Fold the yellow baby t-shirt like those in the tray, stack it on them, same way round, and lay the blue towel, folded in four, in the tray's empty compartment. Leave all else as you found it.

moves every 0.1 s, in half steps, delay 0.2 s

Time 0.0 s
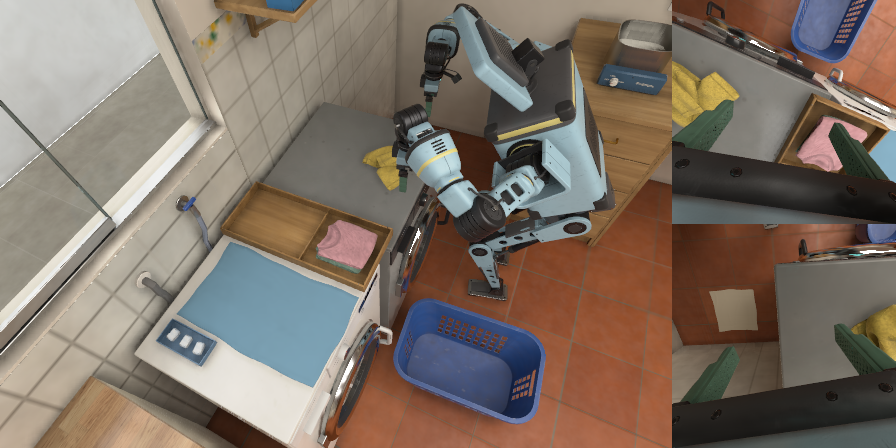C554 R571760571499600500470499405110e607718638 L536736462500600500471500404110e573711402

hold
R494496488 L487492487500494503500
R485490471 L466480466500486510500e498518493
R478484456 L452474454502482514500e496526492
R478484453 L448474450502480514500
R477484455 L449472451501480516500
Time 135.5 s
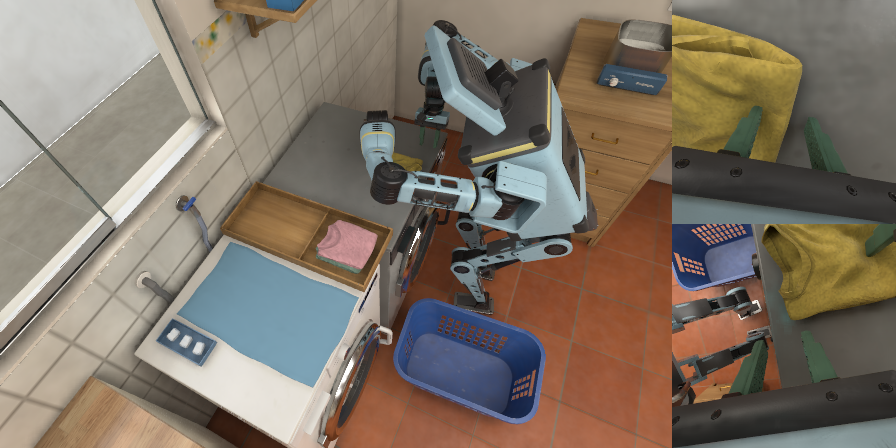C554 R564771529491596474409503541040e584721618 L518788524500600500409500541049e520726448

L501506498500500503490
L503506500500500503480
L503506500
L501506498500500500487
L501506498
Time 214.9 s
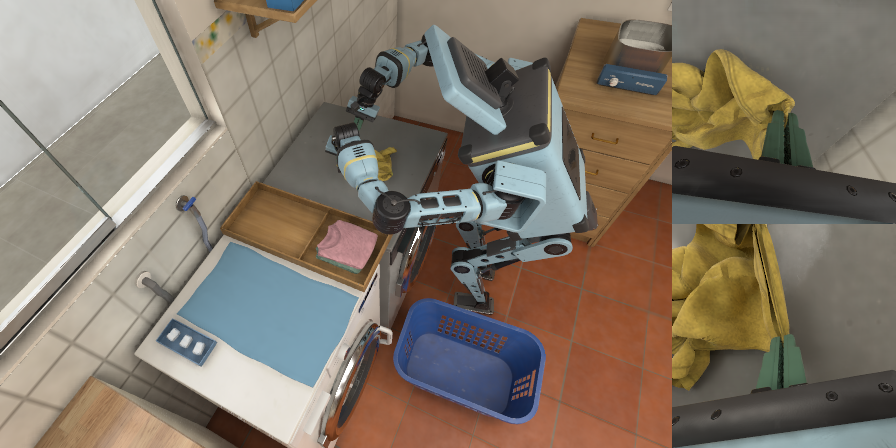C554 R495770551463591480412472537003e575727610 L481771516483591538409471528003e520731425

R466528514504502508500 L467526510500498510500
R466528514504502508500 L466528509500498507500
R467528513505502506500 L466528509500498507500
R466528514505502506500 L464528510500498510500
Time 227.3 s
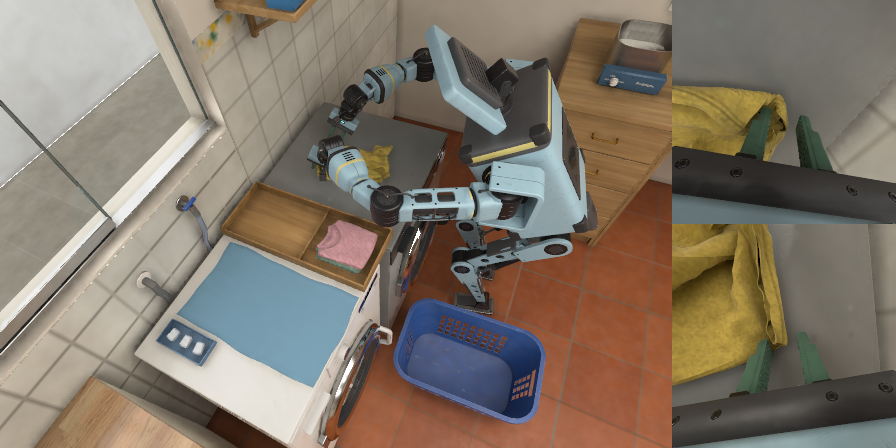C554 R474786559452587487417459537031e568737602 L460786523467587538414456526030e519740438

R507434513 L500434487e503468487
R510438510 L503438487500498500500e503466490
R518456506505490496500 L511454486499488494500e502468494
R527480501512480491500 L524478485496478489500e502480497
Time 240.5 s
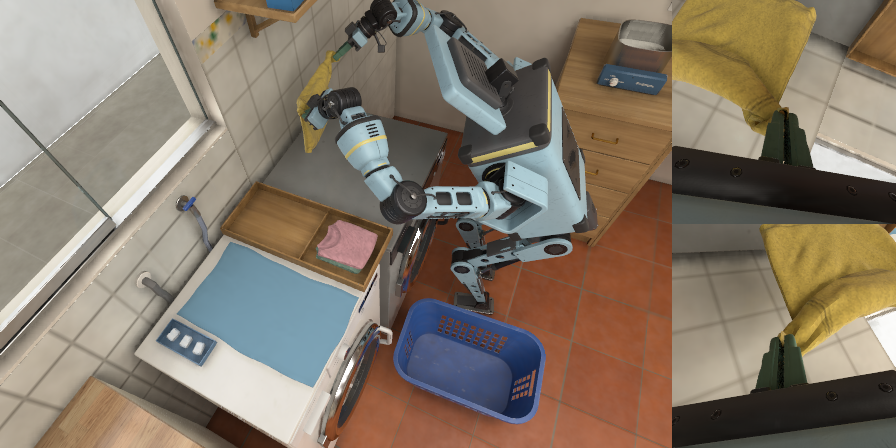C554 R485705579421560489497478402004e586711616 L461705504441560554448522418003e527710417

hold
hold
hold
hold
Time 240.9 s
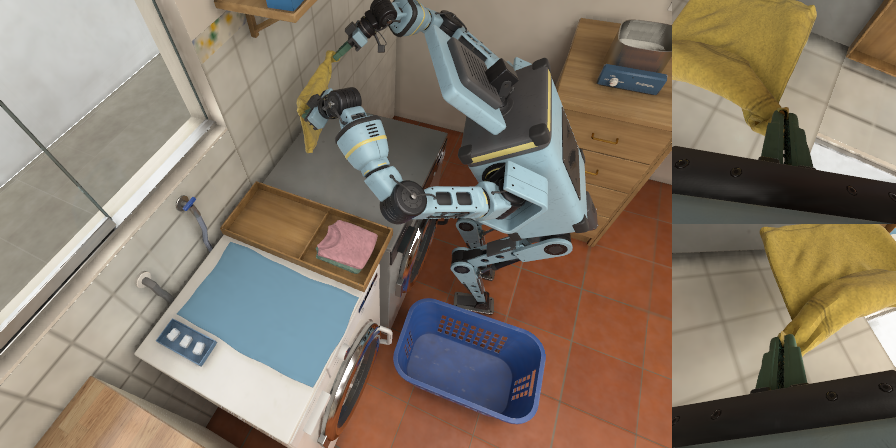C554 R485705579421560489497478402004e586711616 L461705504441560554448522418003e527710417

hold
hold
hold
hold
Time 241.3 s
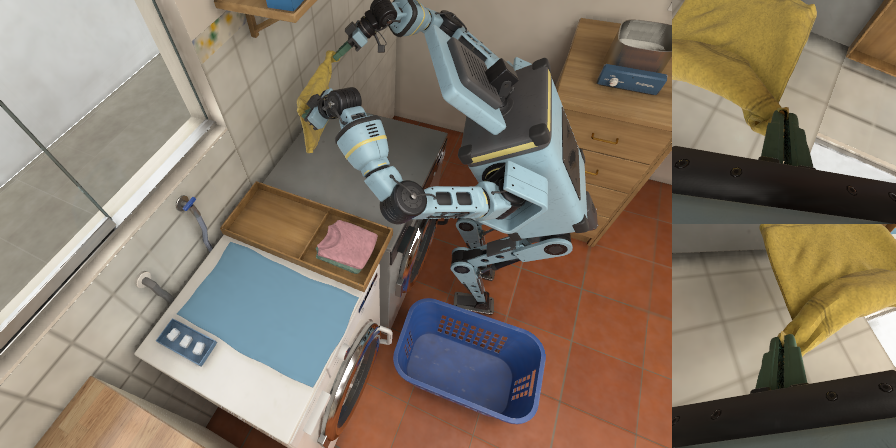C554 R485705579421560489497478402004e586711616 L461705504441560554448522418003e527710417

hold
hold
hold
hold
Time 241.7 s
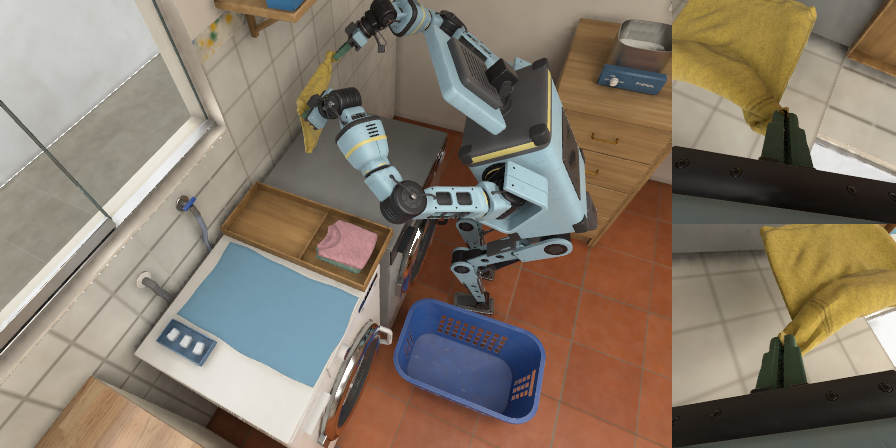C554 R485705579421560489497478402004e586711616 L461705504441560554448522418003e527710417

hold
R493526502498500496500 L493526502497500498500
R486554505499502492500 L486554505496500495500e494512501
R481566505500502490500 L482566507496498492500e493516502
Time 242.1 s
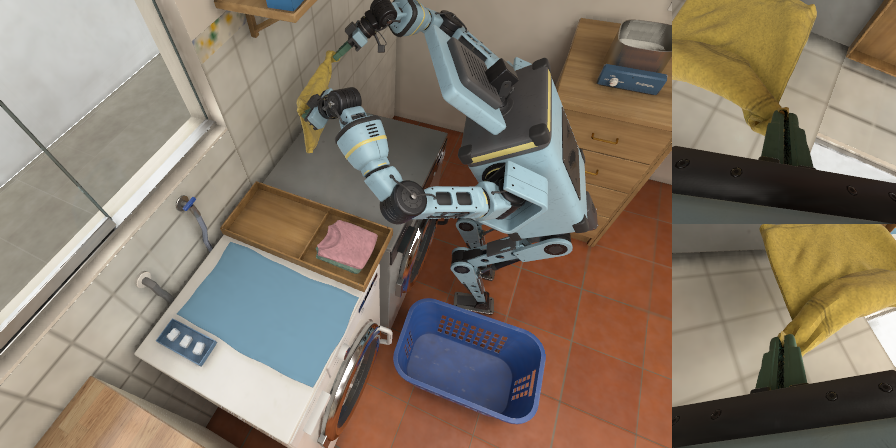C554 R485705579421560489497478403004e586711616 L461705504441560554448522418003e527710417

R482562504499502492500 L484562505497498490500
R486560505499502492500e494514501 L485562503496498492500
R486562505499500492500e494514501 L485562503496498492500
R484562505499500492500e491520498 L484564505496498492500
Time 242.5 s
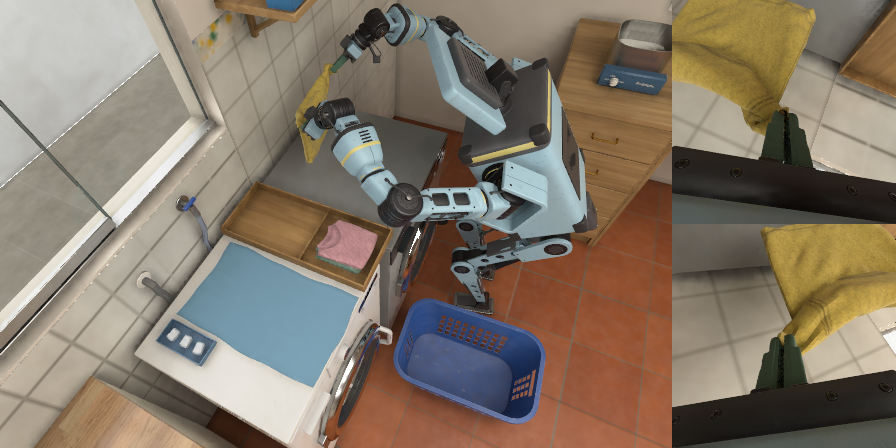C554 R481719580425566489494477403004e584716616 L457719505445566551450523416003e526713418

R486562505499502489500e488524496 L486562505496498492500
R506556499500502487500 L504556498494498488500
R524546491498502486500 L525546494493498487500
R534546491498504483500 L536544490493498487500
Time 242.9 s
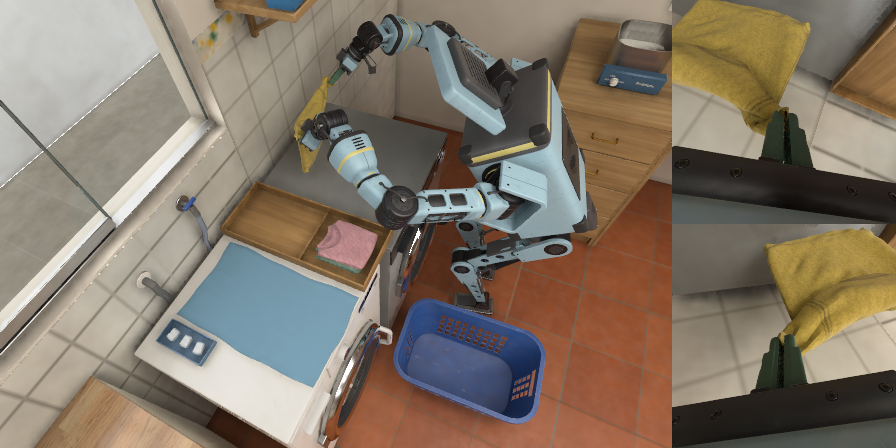C554 R478734581431572490491477403004e582720616 L455734506449572547453523415003e523719419

R534544491498504483500 L536542490493498487500
R538538489499502484500 L537538488492498484500
R543530487499500484500 L540532488492500484500
R544526488498500483500 L543526487494500485500
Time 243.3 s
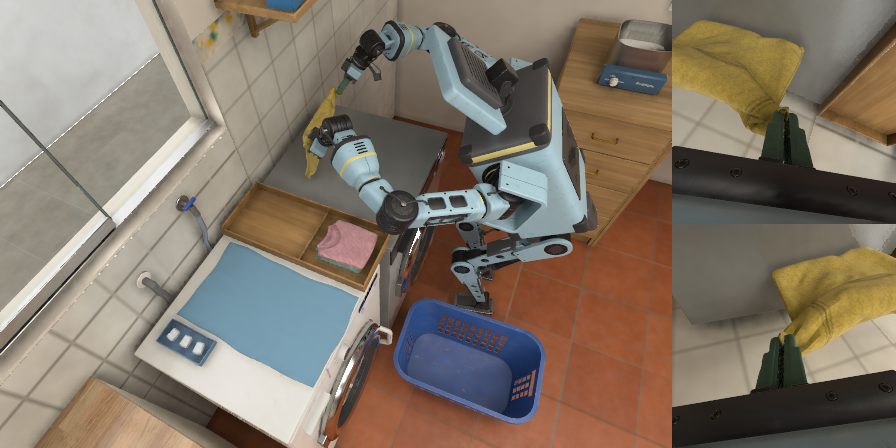C554 R485742579439579490486477404004e583722618 L462742504455578543457523413003e524721417

R544524488497502485500 L544526486494498485500e506498482
R544524486497502485500 L544526486494498485500e505494486
R544526486498500483500 L544524488494500485500
R544526488498500483500 L544526488494500485500
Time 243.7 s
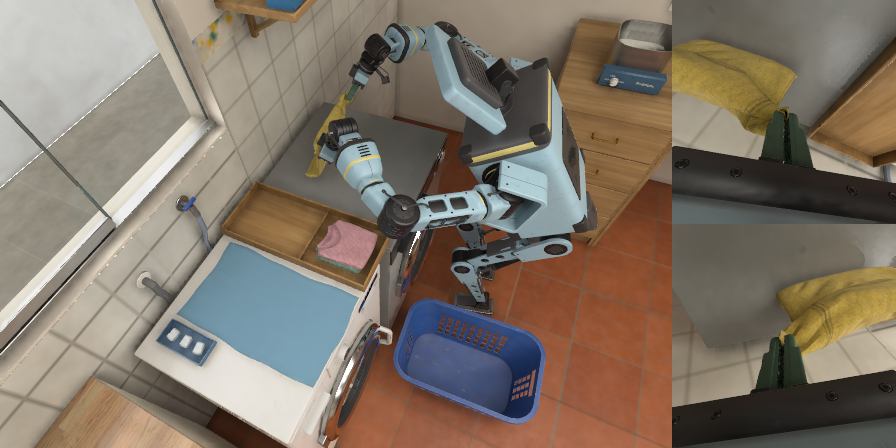C554 R494748576448585489483477404004e586723620 L471748501463585538460523411003e524722414

R545524487497502485500 L545524487494498485500
R551524483498502483500 L551524486494500485500
R556520483498500483500 L556520483492500484500
R561520483496500482500 L559520479493498482500
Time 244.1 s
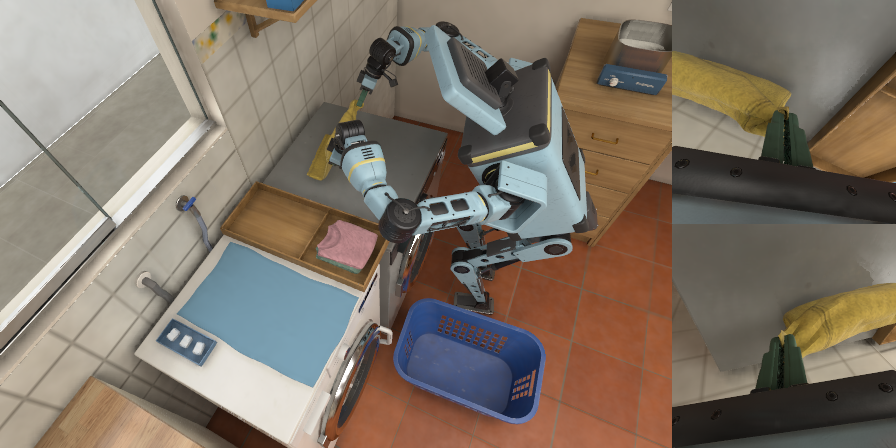C554 R504754573458590488479477405004e587724622 L481754498473590534463522410003e525722411

R561520483497500480500e513498510 L561520483493500482500e507498485
R559520482497500480500e510498507 L561520483493500482500
R559518482497502480500e511500509 L559518482492500481500
R561520483496502482500 L559520482492500481500
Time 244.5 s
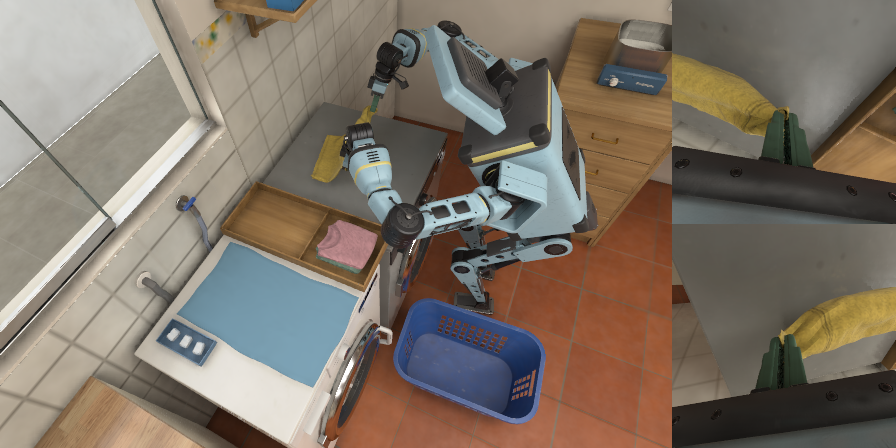C554 R517758569471595486477479405004e590725624 L494758494484594529466522409003e526723408

R561518483496500482500 L559520482492500484500
R556514483496500482500 L556514483492500484500
R551510483496500482500 L552510484492500484500
R548510486498500483500 L548508486494500485500
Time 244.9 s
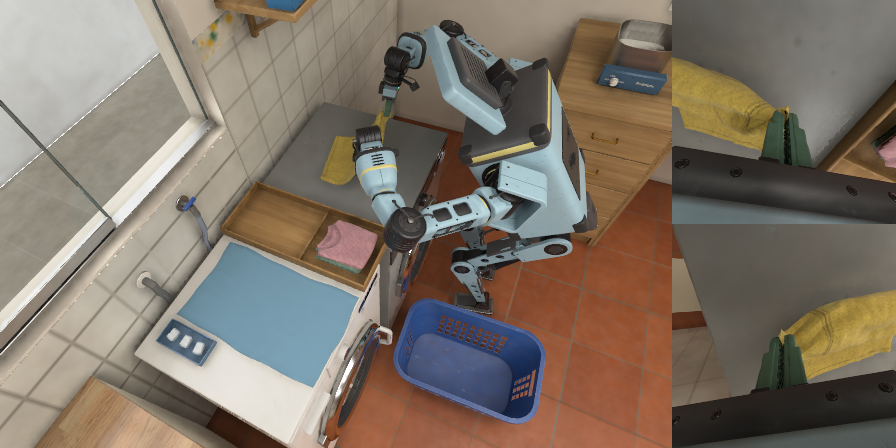C554 R530762565484597483473479406004e593726626 L507762490496597523469520407003e527723405

R548508486498500483500 L548508486494500485500
R549508485498500483500e505498504 L549508485492500484500e503500492
R549508485498500483500e505496504 L549508485492500484500e504498491
R548508486498500483500 L549508485494498485500e504500491
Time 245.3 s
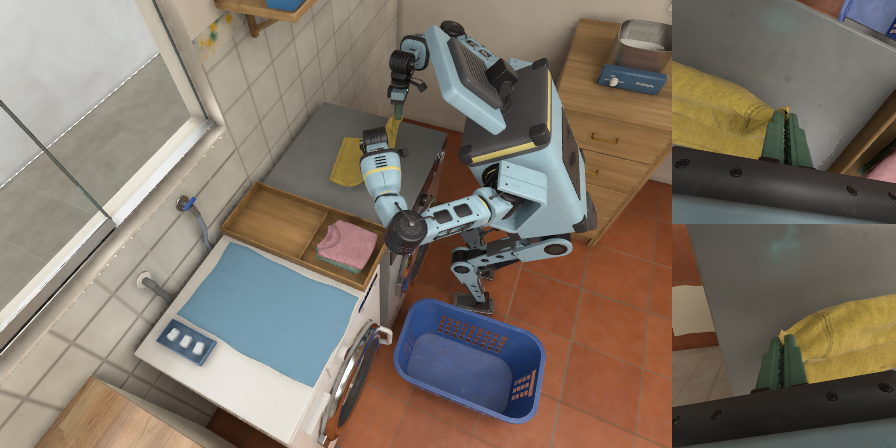C554 R541764561496598481471481406004e594727627 L518764487507598518471519406003e528724403

R545508487498500483500 L545508487494500485500e503500492
R529504492 L526504492e500502500
Le499504502
L500502500
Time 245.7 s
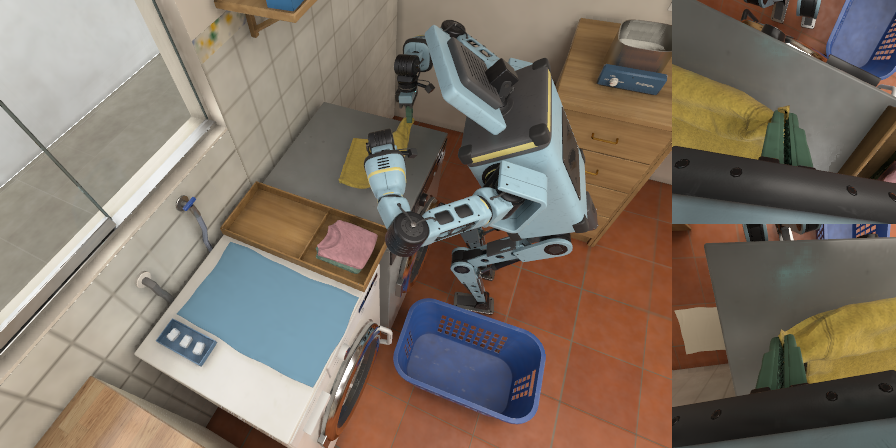C554 R551766558507598480469483407004e595727628 L528766484517598513473517405003e529724402

L500500500
hold
hold
hold
hold
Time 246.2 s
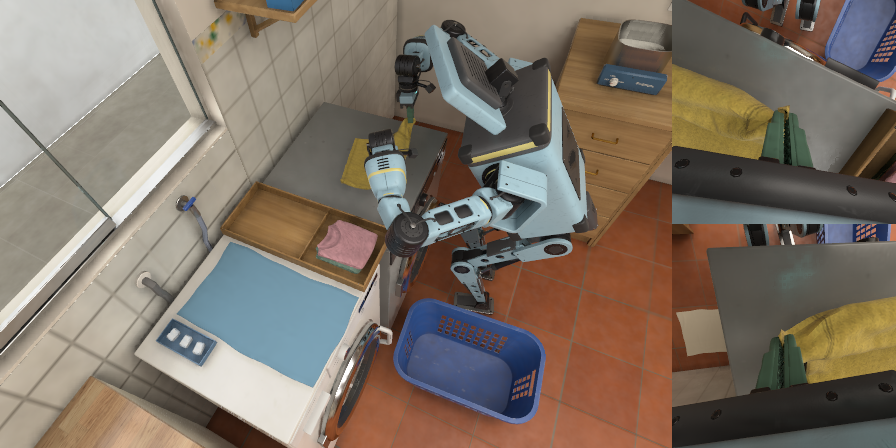C554 R551766558507598480469483407004e595727628 L528766484518598513473517405003e528725402

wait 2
R523500493495504494500 L514500495500502493500
R547500485490508490500 L529500492501504486500
R555500484489510489500 L536500490502504484500
R555498484489510489500 L536500490502506484500
R553498483489510489500 L534500491503506482500
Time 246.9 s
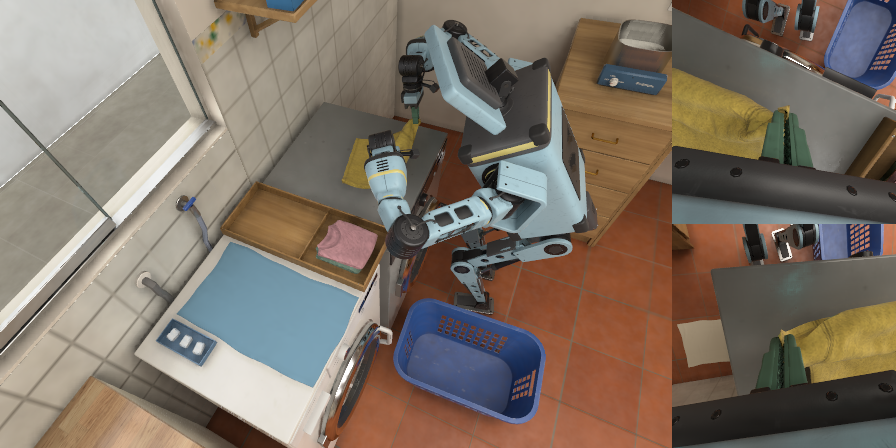C554 R558766556511596475464480409004e597728629 L532766482524596513472520406003e529726401

R553500483489510489500e529502515 L533500490502506484500
R552504482490510487500 L533504490500506487500
R553506480493508490500 L534506488497508488500e502498497
R551506479494508488500 L534508488494508488500e501500496
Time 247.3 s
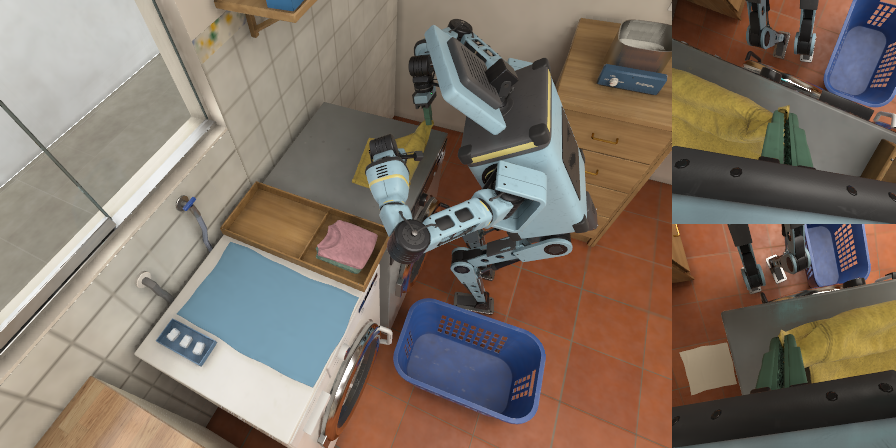C554 R569766552516593466456476414004e603729633 L539766480536593513471524408003e530728398

R551506479494508488500 L533506487496508489500
R550508480494508488500 L533508487494508488500
R549510482496506489500 L530510487496506489500
R528524489498504493500 L518524493498504493500
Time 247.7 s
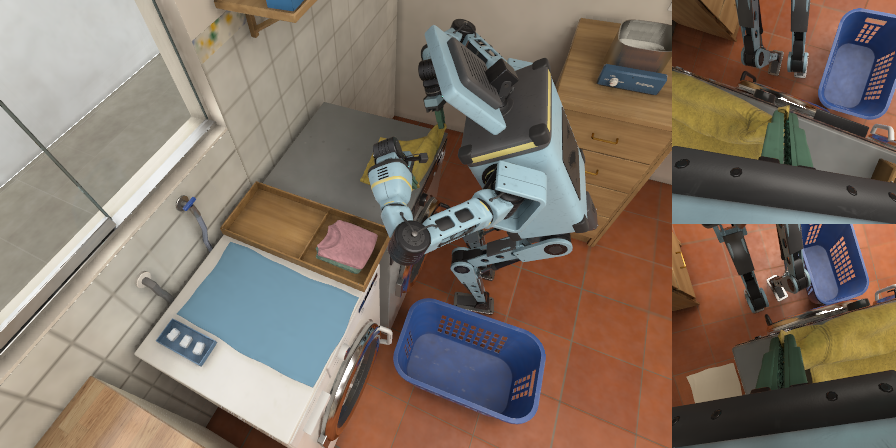C554 R581768547522589460449476418004e606731634 L547768477544589508467524409003e530729398

R507538498 L503540500
R495546504 L495548504
R495544504e505514504 L495546504
R496528502 L496528502
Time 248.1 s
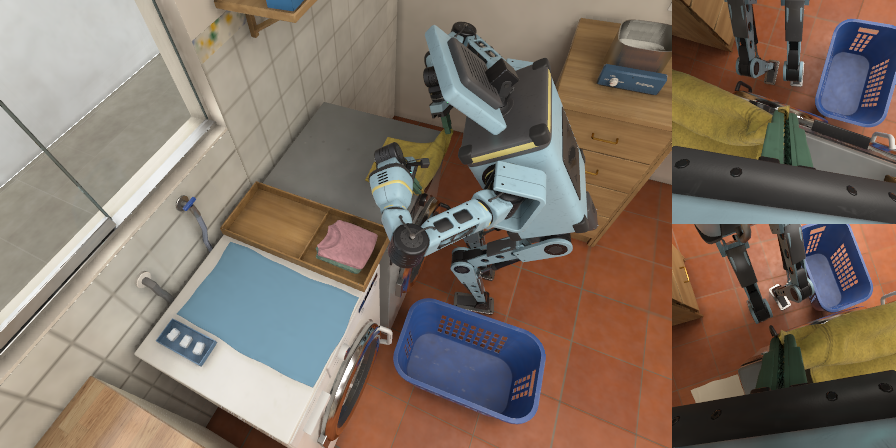C554 R585775546525588458446477419004e608736636 L549776476548588505466523409003e529733398

hold
hold
hold
R500500500
hold
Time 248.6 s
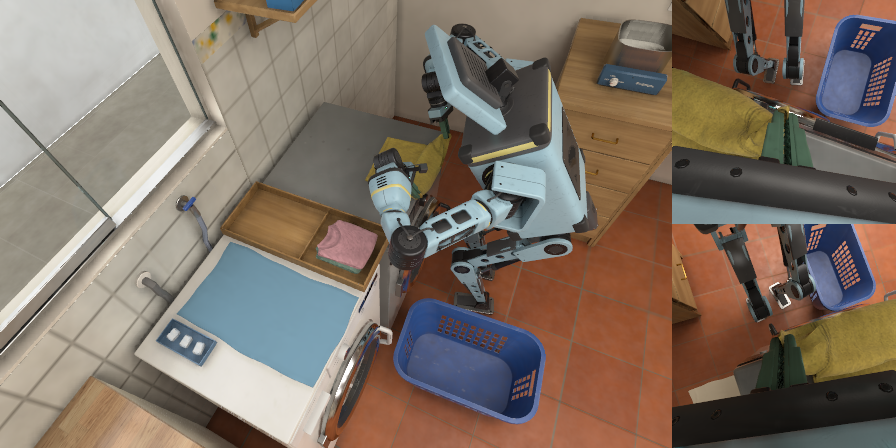C554 R585779546524588459446477419004e608736636 L549779477548588505466523409003e529735398

hold
R491514506502500504500 L489514504502500504500
R480526510504500508500 L480528510504500508500
R476532512504500511500 L476532512506500509500
R477530513504500511510 L477528510504500511510
R487518510502500507507 L486518505502500507506
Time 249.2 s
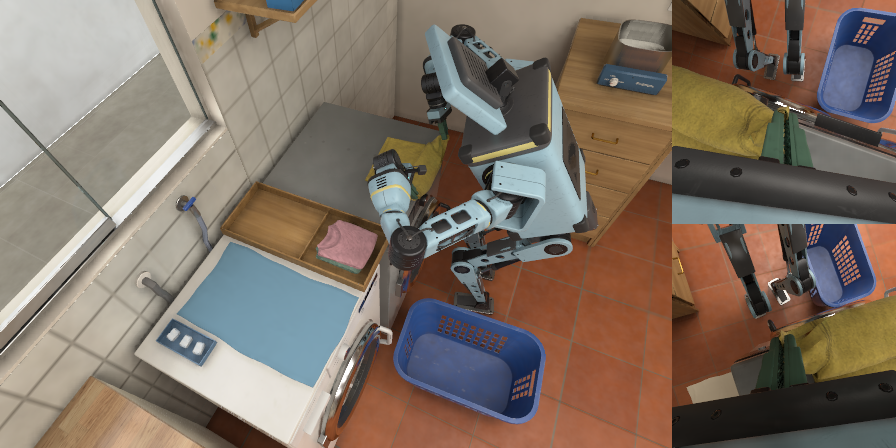C554 R583782547522589460447476419004e608737636 L547782478545589506465524409003e529736398

R498506506500500503513 L494506498502500501514
R502500504
R502500504500500500520 L498500496502500501514
R502500504 L498500496
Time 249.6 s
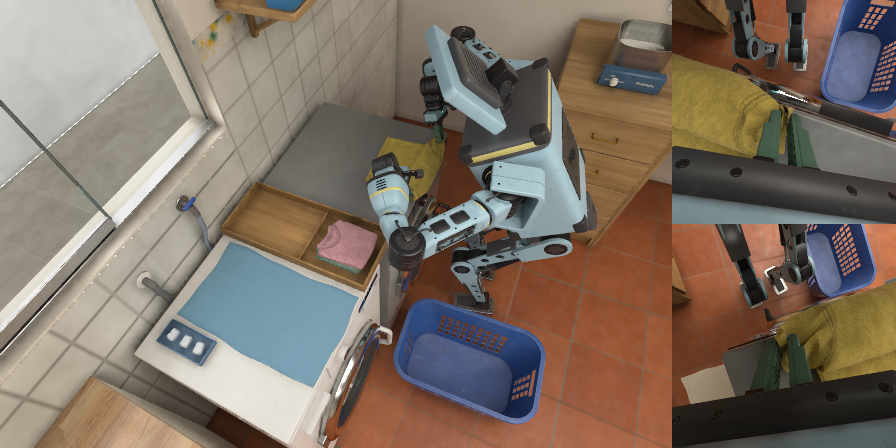C554 R580786549517591461448475418011e609739636 L543786479541591508464524410016e529738398

R502498504501500498522 L496498495
R500484507503500500500 L494484495499500502500e500484503
R497468510504500501509 L489470494498500503504
R497462513506498502500 L488462496496502505500
